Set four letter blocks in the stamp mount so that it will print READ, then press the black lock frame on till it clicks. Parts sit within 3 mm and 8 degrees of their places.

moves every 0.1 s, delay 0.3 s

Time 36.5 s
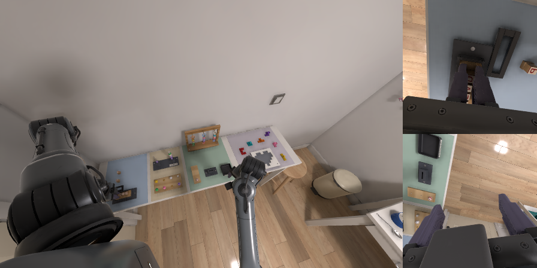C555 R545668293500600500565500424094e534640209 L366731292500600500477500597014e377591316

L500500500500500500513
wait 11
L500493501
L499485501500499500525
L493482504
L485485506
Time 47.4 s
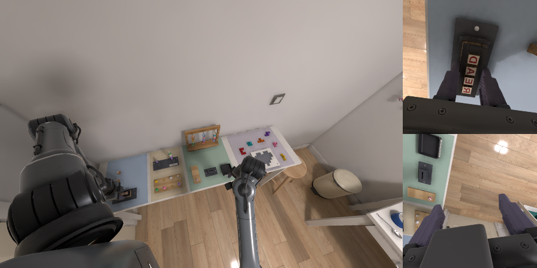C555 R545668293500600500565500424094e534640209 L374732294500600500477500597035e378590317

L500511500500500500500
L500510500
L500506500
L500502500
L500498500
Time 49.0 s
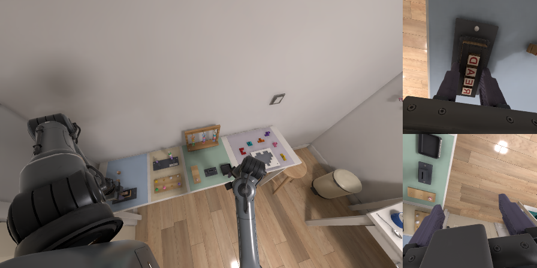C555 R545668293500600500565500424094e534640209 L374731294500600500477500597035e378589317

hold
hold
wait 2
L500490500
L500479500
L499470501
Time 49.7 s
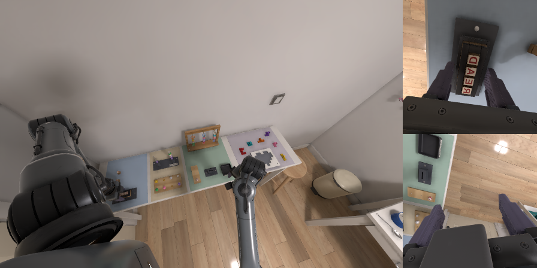C555 R545668293500600500565500424094e534640209 L374732294500600500477500597052e378590317

L500465500
L500463500
L500465501
L500473500
L500483500
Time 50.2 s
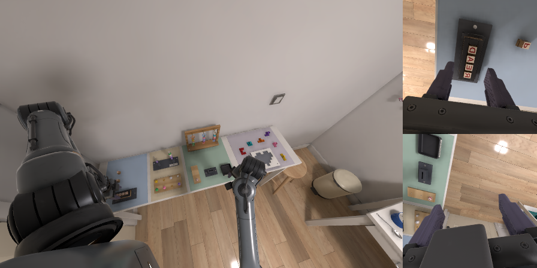C555 R545668293500600500565500424094e534640209 L374715294500600500477500597052e380575322

L500492500
hold
hold
hold
hold
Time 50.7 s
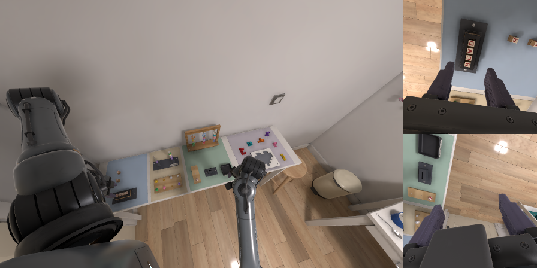C555 R545668293500600500565500424094e534640209 L374706295500600500477500597052e382567324

hold
hold
hold
hold
hold
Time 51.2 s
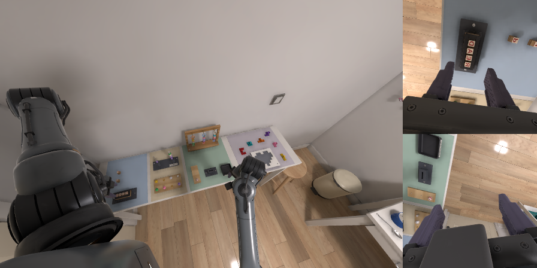C555 R545668293500600500565500424094e534640209 L374707295500600500477500597052e382567324

hold
hold
hold
hold
hold
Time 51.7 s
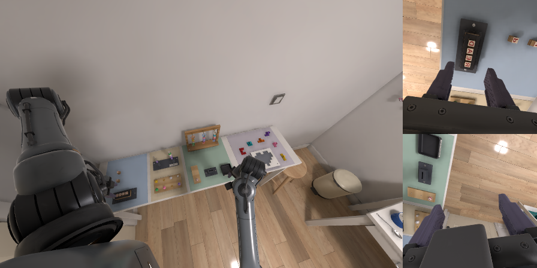C555 R545668293500600500565500424094e534640209 L374707295500600500477500597052e382567324

done
